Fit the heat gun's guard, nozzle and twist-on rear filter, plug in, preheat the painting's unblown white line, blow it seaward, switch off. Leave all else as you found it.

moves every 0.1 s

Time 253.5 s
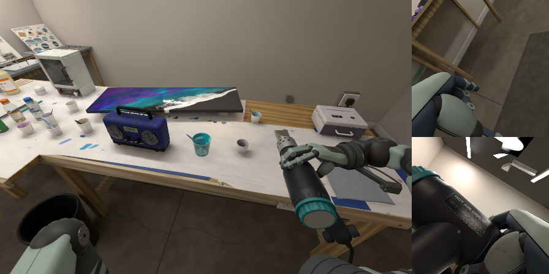C541 R559582313428566478431431520059t512505604i520582606m503572605r488568604e620597264 L416702237493600505563500578061t512511603i513411604m505463563r491466555e430596276 E476540

B480468415
B481468416
B481469418
B482469419
B483471423
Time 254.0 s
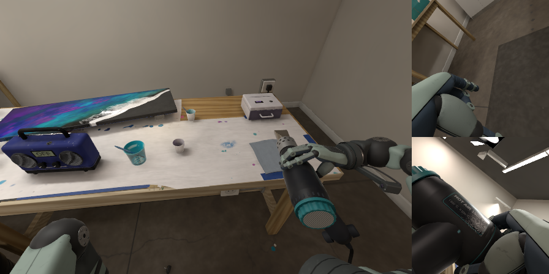C541 R559582313428566478431431520059t512505604i520582606m503572605r488568604e620598264 L416702237493600505563500578061t512511603i513411604m505463563r491466555e430596277 E476540

B484473430
B485475435
B487477440
B488480446
B490482454
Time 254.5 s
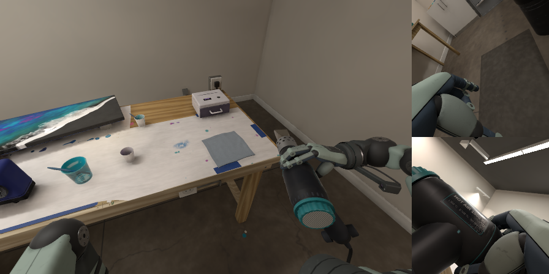C541 R558582314428566479431430520059t512505604i520582606m503572605r488568604e620598263 L415702237493600505563500578061t512511603i513411604m505463563r491466555e431596278 E476540

B492485462
B494489470
B495493478
B498497488
hold
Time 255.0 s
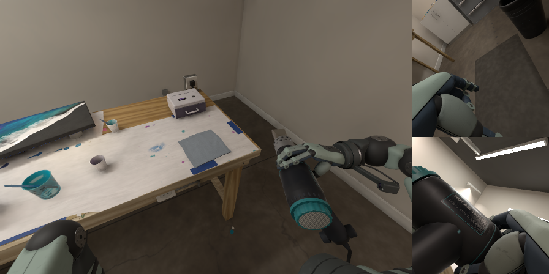C541 R555583312428565478431430520059t512505604i520582606m503572605r488568604e617598258 L410701235492600505563501578061t512511603i513411604m505463563r491466555e426595275 E475540

hold
hold
hold
hold
hold
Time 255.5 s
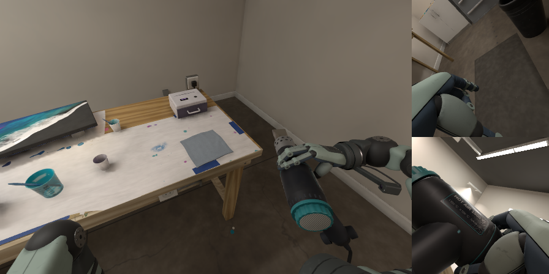C541 R556582312428566479431431520059t512505604i520582606m503572605r488568604e619598259 L412702235493600505563500578061t512511603i513411604m505463563r491466555e429595277 E476540

hold
hold
hold
L498502498
R498498497
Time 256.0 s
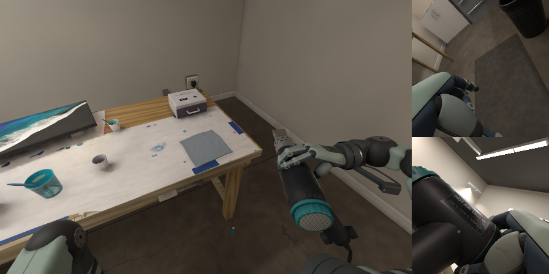C541 R555582311428566478431431520059t512505604i520582606m503572605r488568604e619598259 L411702235493600505563500578061t512511603i513411604m505463563r491466555e428595276 E476540

hold
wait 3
E505502
E523509
E552522
E587537
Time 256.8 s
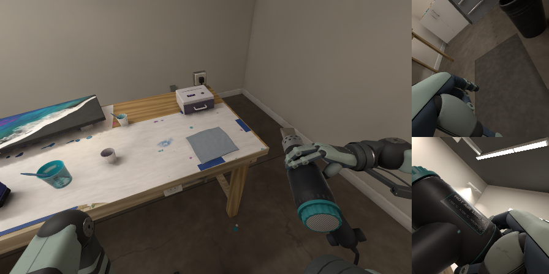C543 R562581308426566484433431525059t512505604i520582606m503572605r488568604e621598251 L412701242493600506569500573061t512511603i513411604m505463563r491466555e432595282 E480542

E618550
E639559
E648562
E643560
E625553
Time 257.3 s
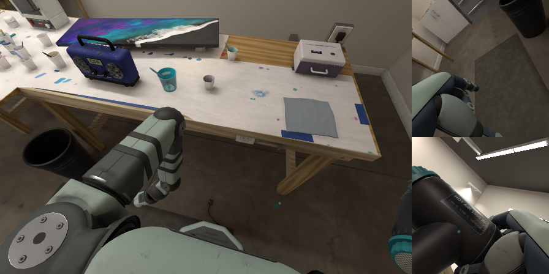C559 R599576259433566534464431562059t512505604i520582606m503572605r488568604e608593177 L441696303499600509599500513061t512511603i513411604m505463563r491466555e482590322 E519559

E597541
E560526
hold
hold
hold
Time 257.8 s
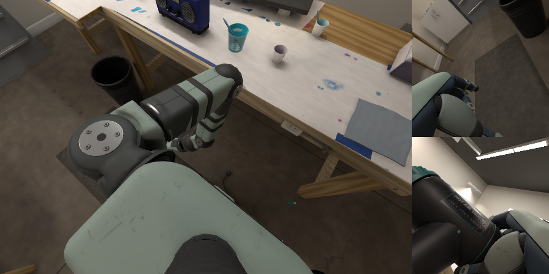C567 R602574229448566555487431571059t512505604i520582606m503572605r488568604e583591149 L469694323502600509598500479061t512511603i513411604m505463563r491466555e513588327 E539567

hold
hold
hold
L507501506500510500500t500499500i500501500
L516501513500521500500t500495501i500504501e516492486
L520500516500525500500t500492501i500507501e513493488
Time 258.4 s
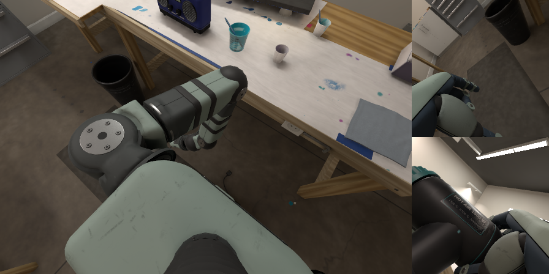C567 R602574229448566555487431571059t512505604i520582606m503572605r488568604e583590149 L473693327503600508592501460057t512508604i513414604m505463563r491466555e516587325 E539567

L519501516500525499500t500491501i500509501e509493492
L519501516500526499500e508493493
L519501515500526499500t500495500i500505500e510493491
L519500514500525500500t500488501i500512501m500500499e508492494
L519500514500525500500t500499500i500502500m500500499e507492495
